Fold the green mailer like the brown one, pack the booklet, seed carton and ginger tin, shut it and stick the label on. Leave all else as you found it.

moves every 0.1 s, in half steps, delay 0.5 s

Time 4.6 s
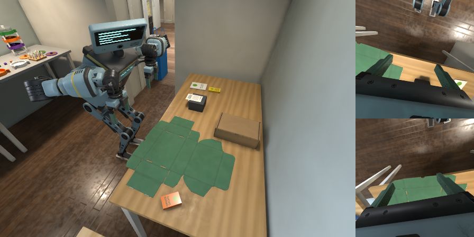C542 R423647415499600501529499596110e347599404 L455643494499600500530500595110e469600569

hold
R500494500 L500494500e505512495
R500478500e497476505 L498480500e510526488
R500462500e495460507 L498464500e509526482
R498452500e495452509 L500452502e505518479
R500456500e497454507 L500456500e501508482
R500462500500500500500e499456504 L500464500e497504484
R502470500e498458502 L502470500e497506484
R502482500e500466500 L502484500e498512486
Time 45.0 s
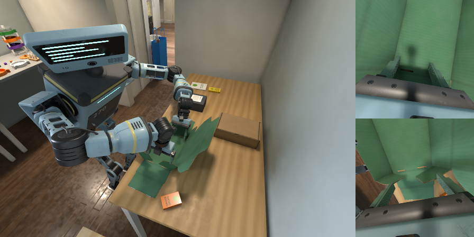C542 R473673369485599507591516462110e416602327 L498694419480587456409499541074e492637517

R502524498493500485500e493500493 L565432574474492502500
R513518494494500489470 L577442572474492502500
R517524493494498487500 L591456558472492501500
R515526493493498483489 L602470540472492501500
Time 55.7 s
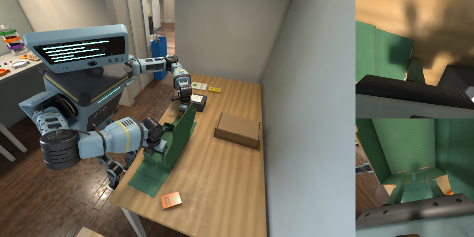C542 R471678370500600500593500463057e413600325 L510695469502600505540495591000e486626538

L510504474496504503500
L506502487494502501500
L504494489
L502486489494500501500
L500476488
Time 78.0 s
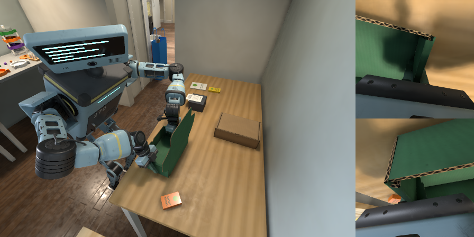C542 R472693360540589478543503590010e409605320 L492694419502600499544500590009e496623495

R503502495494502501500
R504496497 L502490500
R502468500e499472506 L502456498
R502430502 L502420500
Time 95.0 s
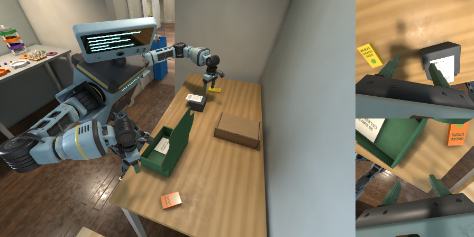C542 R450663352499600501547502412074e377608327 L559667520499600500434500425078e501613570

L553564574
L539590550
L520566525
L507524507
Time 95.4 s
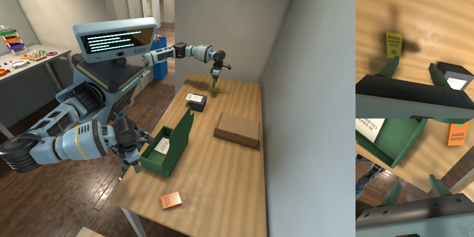C542 R450663352499600501547501412074e377608327 L575669543499600500471500404078e502613568

hold
hold
hold
hold
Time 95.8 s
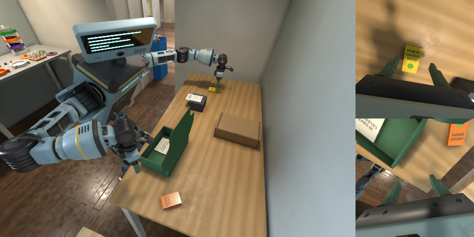C542 R451663352499600501547502412074e377608327 L582683553499600500471500404078e506620561

L496514501500500500497
L492528501500500500496
L490534504
L490534504500500500497
L491534506
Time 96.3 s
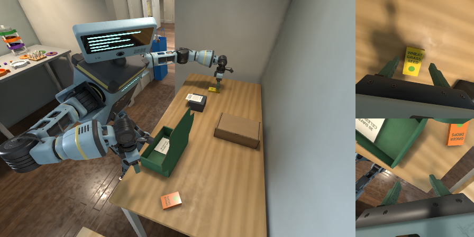C542 R450663352499600501547502412074e377608327 L582683553500600500470500404078e506620561

L492532503500500500497
L494520501
L498506500
hold
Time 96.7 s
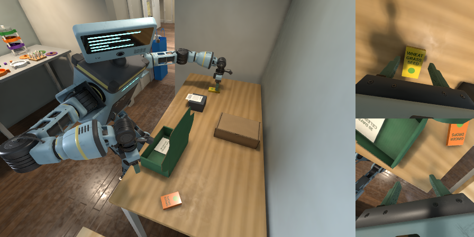C542 R450663352499600501547502412074e377608327 L580688553499600500470500404071e505623563

L500500500500500500497
L500500500500500500496
L500502500500500500497
hold
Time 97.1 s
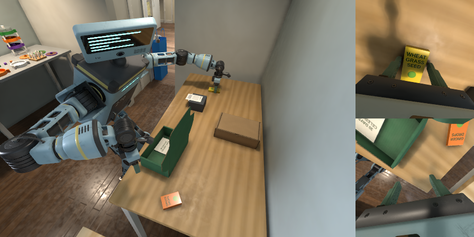C542 R450663352499600501547502412074e377608327 L579694554500600500470500404068e504625564

L500500500500500500497
hold
L500500500500500500497
hold
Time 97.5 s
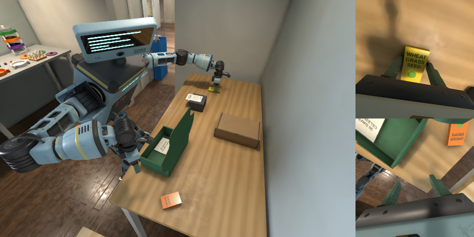C542 R450663352499600501547502412074e377608327 L579694554500600500470500404062e504625564

L500500500500500500497
hold
hold
hold
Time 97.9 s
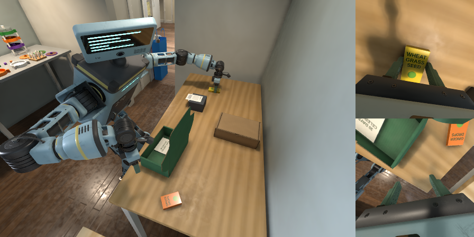C542 R450663352499600501547502412074e377608327 L579694554500600500470500404056e504625564

L500502500
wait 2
L500458500
L500418500
L500408500
L500422500
L500428500
L500434500
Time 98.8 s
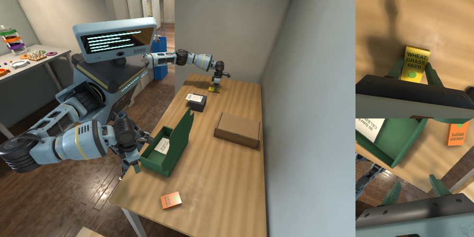C542 R450663352499600501547502412074e377608327 L579688554500600500470500404055e504624565

L500458500
L500486500
hold
hold
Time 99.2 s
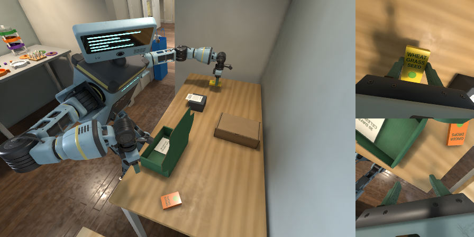C542 R450663352499600501547502412074e377608327 L579673554500600501470500404055e503616566

hold
hold
B500496499
B500490498
B500484496
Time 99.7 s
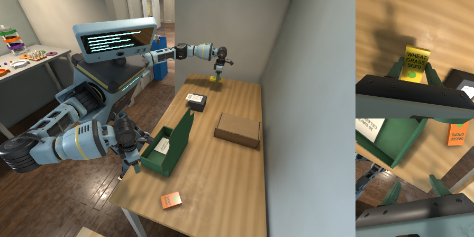C542 R450663352499600501547502412074e377608327 L579668554500600501470500404055e503614566

B499478494
B499473493
B499469492
B500467492
B500466492
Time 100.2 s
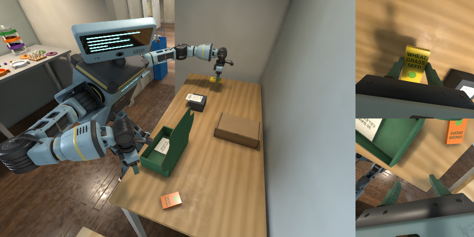C542 R448663347499600501547501412074e375608324 L578668548500600500470500405055e502614562

B499466492
B499467491
B499471492
B500475494
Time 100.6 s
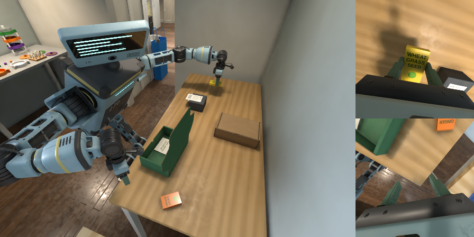C542 R439663333499600501545501410074e367608312 L574668531500600501467500405055e499614548

B500480495
B500487496
B500494498
hold
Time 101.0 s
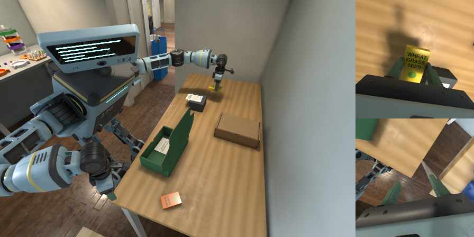C542 R430663319499600501542502409074e357608300 L570668514500600501465501406055e495614532

hold
hold
hold
L495498495500502500500
